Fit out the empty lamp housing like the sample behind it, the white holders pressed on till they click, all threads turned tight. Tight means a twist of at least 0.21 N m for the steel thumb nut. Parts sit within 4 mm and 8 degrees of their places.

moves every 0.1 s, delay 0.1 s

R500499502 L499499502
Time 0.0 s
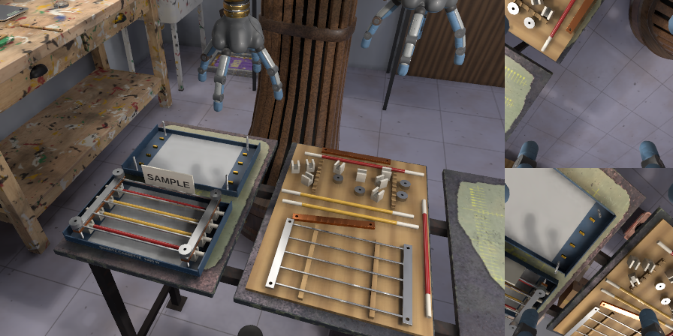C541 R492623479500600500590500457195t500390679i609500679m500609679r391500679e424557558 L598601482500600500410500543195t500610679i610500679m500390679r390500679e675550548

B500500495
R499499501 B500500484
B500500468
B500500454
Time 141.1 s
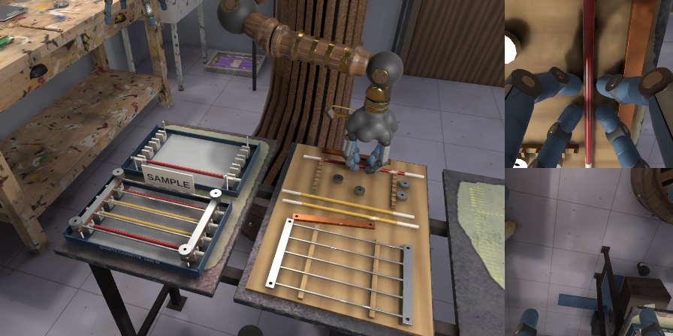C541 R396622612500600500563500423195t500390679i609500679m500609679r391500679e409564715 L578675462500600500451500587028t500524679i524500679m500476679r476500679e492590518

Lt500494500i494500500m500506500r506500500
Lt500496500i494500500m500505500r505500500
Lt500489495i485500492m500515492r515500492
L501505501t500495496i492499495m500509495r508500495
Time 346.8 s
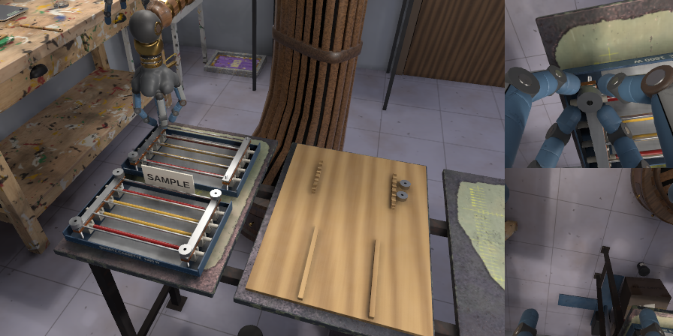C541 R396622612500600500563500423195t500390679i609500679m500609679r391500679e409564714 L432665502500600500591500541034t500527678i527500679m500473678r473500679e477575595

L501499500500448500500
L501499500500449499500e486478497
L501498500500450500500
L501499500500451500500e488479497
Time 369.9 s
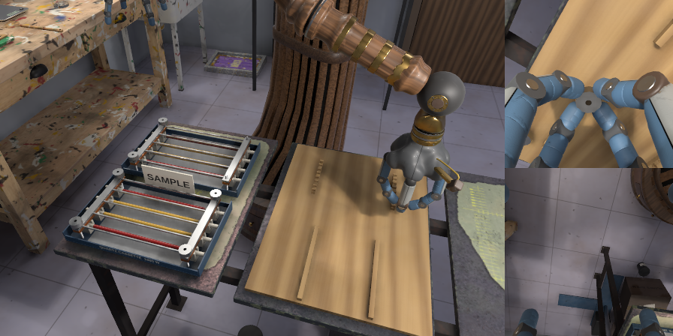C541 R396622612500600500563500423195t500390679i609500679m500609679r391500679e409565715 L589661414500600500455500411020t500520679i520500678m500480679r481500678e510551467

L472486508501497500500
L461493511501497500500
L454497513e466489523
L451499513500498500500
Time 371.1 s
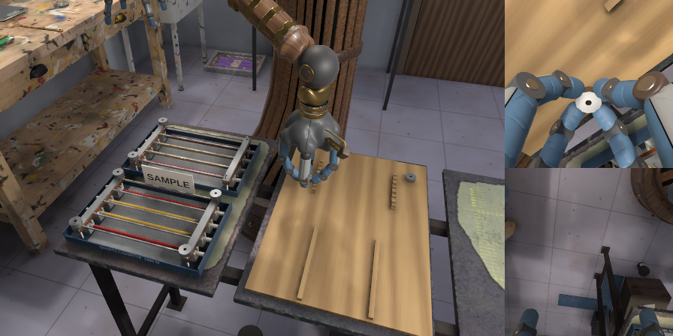C541 R396622612500600500563500423195t500390679i609500679m500609679r391500679e409565715 L531656429500600500476500403020t500520679i520500678m500480679r481500678e473536497

L452500513500493500500e483490527
L452500513500495500500e484491528
L451500512500496501500e486493527
L452501512500497501500e488494525
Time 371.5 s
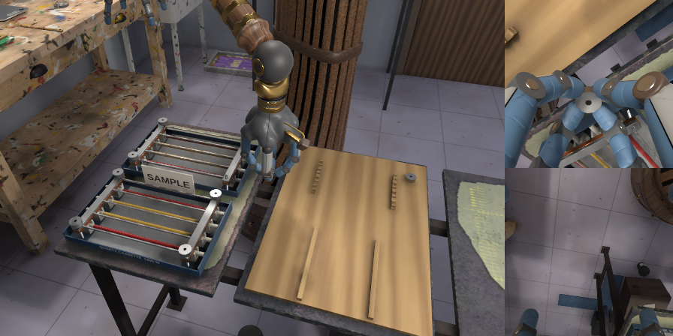C541 R396622612500600500563500423195t500390679i609500679m500609679r391500679e409564715 L509656434500600500485500401020t500520679i520500678m500480679r481500678e465531509

L454502512500498500500e490496523
L460503511501498500500i481499489m499520489e492497520
L468503509500497501500
L478503505500497501500
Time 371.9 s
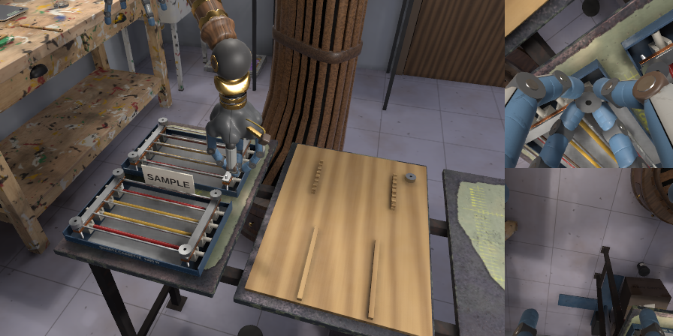C541 R396623612500600500563500423195t500390679i609500679m500609679r391500679e409564715 L488657439500600500490500401020t500520679i520500678m500480679r481500678e459529521

L488502503
L495501501500499501500
hold
hold
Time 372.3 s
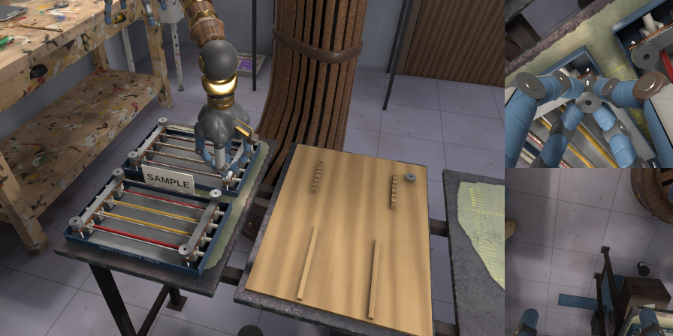C541 R396622612500600500563500423195t500390679i609500679m500609679r391500679e409564715 L484658440500600500492500400020t500520679i520500678m500480679r481500678e459529523

L502500500500500500500
hold
L501499500500499500500
L501499500500496500500
L502500501500493500500
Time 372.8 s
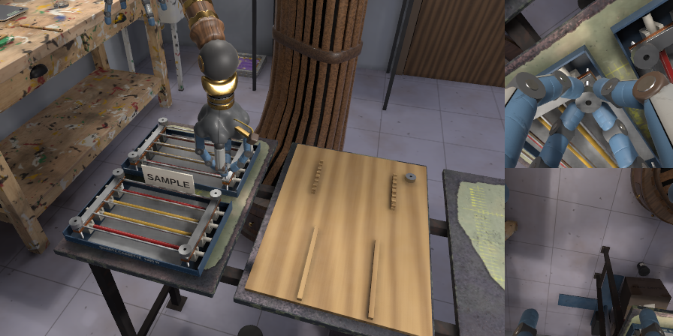C541 R396622612500600500563500423195t500390679i609500679m500609679r391500679e409564715 L484658440500600500493500400020t500520679i520500678m500480679r481500678e459529523

L502500501500491500500
L502500500500491500500
L501500500500491500500
L502502500500492500500
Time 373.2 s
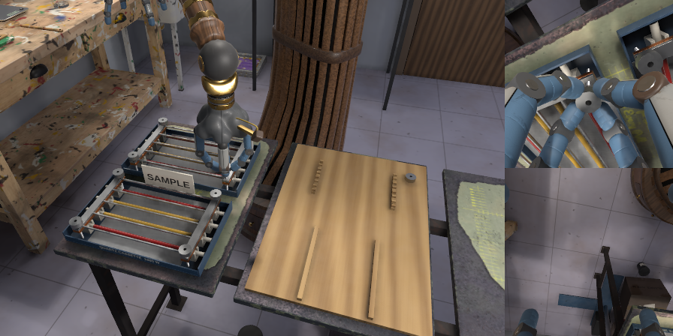C541 R396622612500600500563500423195t500390679i609500679m500609679r391500679e409564715 L484658440500600500506500400020t500520679i520500678m500480679r481500678e459529523

L502504500500495500500e501500497
L502505500
L501504500
L501503501
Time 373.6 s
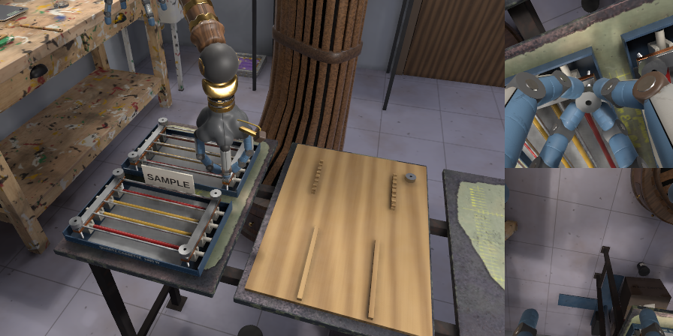C541 R396622612500600500563500423195t500390679i609500679m500609679r391500679e409565715 L484660440500600500513500401020t500520679i520500678m500480679r481500678e459529522

hold
hold
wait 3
L502499499
hold
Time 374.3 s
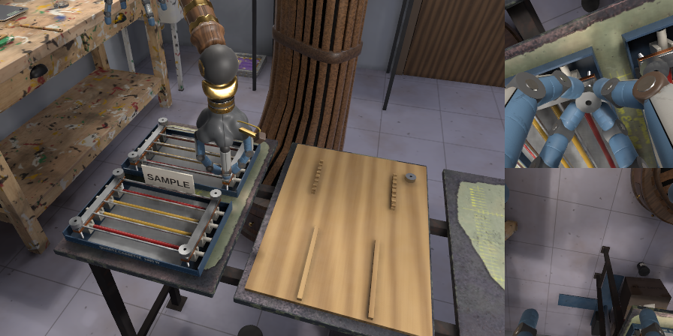C541 R396622612500600500563500423195t500390679i609500679m500609679r391500679e409565715 L484661441500600500513500401020t500520679i520500678m500480679r481500678e459530522

hold
L501500500
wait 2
L501501500
L501503500
L501504500
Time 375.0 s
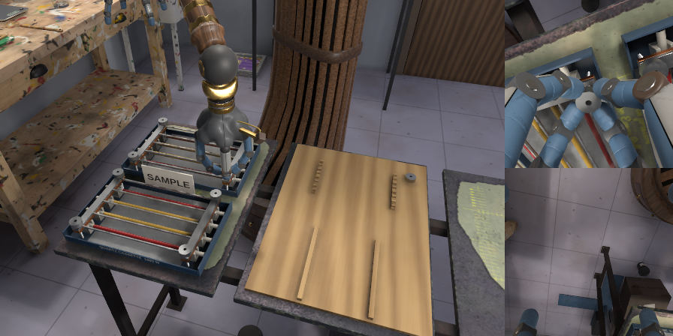C541 R396622612500600500563500423195t500390679i609500679m500609679r391500679e409565715 L484661440500600500512500401020t500520679i520500678m500480679r481500678e459530522

L501503500
L501503500
L502503500
L502503500
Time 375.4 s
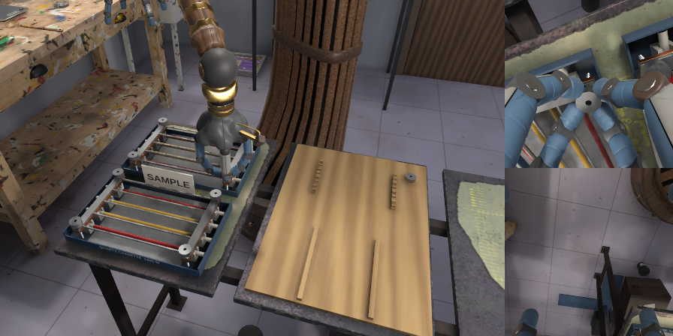C541 R396622612500600500563500423195t500390679i609500679m500609679r391500679e409565715 L484663440500600500513500401020t500520679i520500678m500480679r481500678e460532522

L501502500
L501501500
L501501500
hold
hold
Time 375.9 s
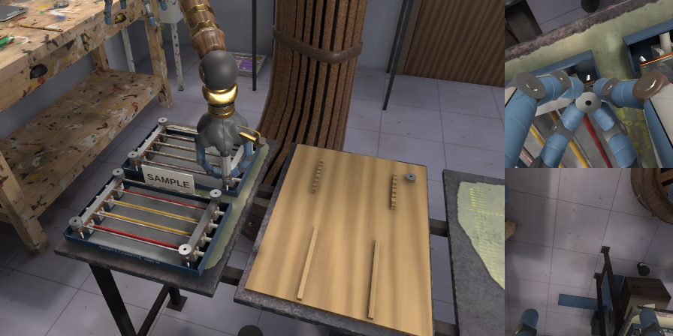C541 R396622612500600500563500423195t500390679i609500679m500609679r391500679e409565715 L484664440500600500513500401020t500520679i520500678m500480679r481500678e460532521

L501501500500513500500i482498489m499518490r519502489
L501501500500528500500
L501501500500539501500t500487493i483499490m500518491r518501490e501524512
L501501500500546501500m500517491r517501490
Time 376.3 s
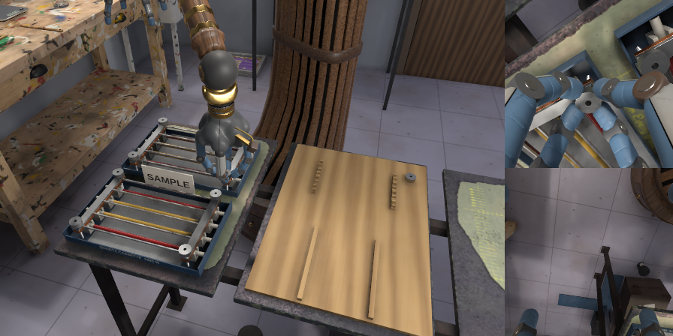C541 R396622612500600500563500423195t500390679i609500679m500609679r391500679e409565715 L484664440500600500485500401020t500520679i521499678m500480679r481500678e460534522

L501501500500549500500i483500491
L501501500500549500500e502517508
L501501500500550500500
L501501500500550500500e502514507
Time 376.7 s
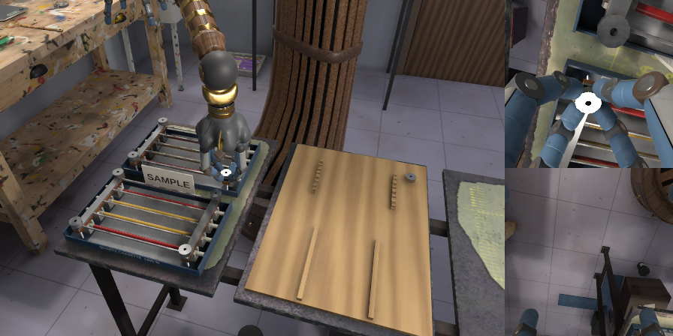C541 R396622612500600500563500423195t500390679i609500679m500609679r391500679e409564715 L484664440500600500423500436020t500520679i520499678m500480679r481500678e460543528

L501501500500550501500
L501501500500550501500
L501501500500550500500e504517507
L501501500500550500500
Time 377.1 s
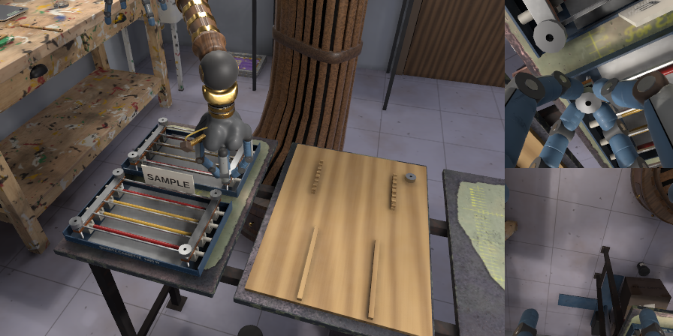C541 R396622612500600500563500423195t500390679i609500679m500609679r391500679e409564715 L484664440500600500400500506020t500520678i520499678m500480679r480500678e461549532

L501501500500549501500
L501501500500549501500e505518506
L501501500500550500500i484501491m501517491r517500490
L501501500500550500500e507519506
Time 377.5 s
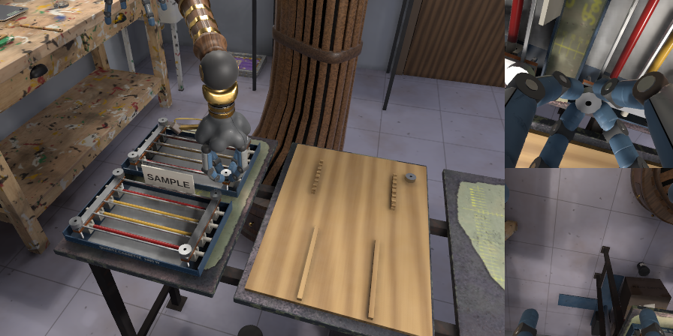C541 R396622612500600500563500423195t500390679i609500679m500609679r391500679e409565715 L484664440500600500430500572020t500520678i520499678m499480679r480500678e463556535

L501501500500550501500
L501501500500551501500e509521506
L501501500500551500500
L501501500500552500500e511522505
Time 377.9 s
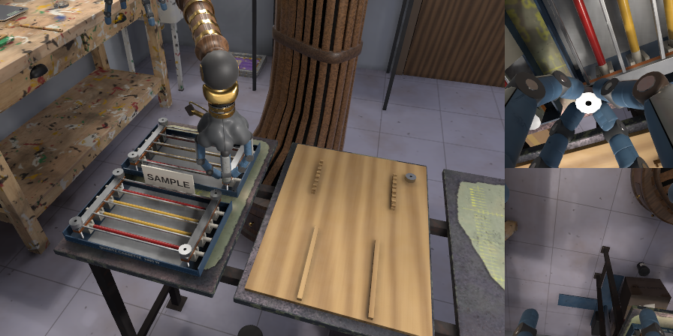C541 R396622612500600500563500423195t500390679i609500679m500609679r391500679e409564714 L484664440500600500499500600020t500520678i520499678m500480679r480500678e466565539

L501501500500552500500
L500501500500552500500
L500501500500552500500e515524504
L501501500501552501500
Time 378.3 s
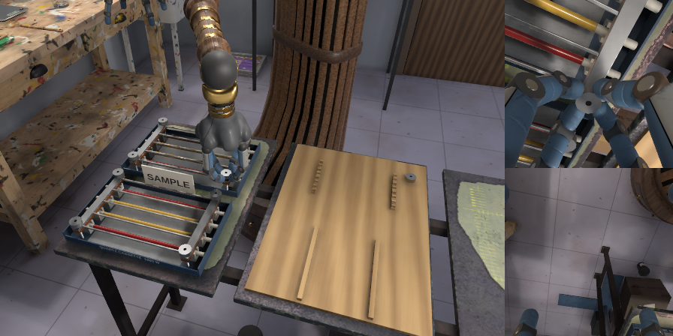C541 R396622612500600500563500423195t500390679i609500679m500609679r391500679e409564714 L484664440501600499569500572020t500520679i520500678m500480679r480500678e471575543

L501501500501552501500e516523501
L501502500500550500500t500492496i490500495m500511495r512500494
L501502500500542500500t500498499i497500499m500503499r503500499e515519502
L501501500500531501500t500501500i501500500m500499500r499500500
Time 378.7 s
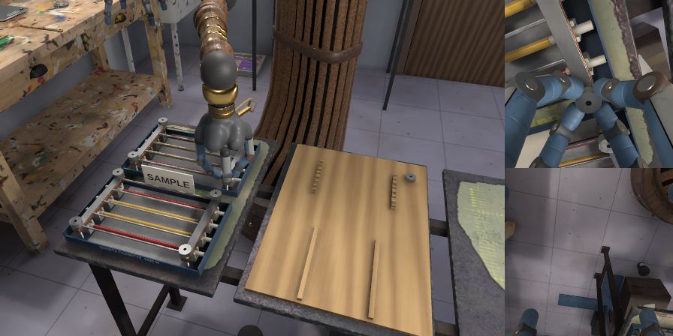C541 R396622612500600500563500423195t500390679i609500679m500609679r391500679e409565714 L484664440501600500600499506021t500520679i521499678m500480679r480500678e478586544

L501501500500517501500t500501500i501500500m500499500r499500500
L502501500500502500500t500501500i502500500m500498500r498500500
L501501500500485500500t500502500i502500500m500498500r498500500
L501500500500471500500t500505500i505500500m500494500r495500500e488485497
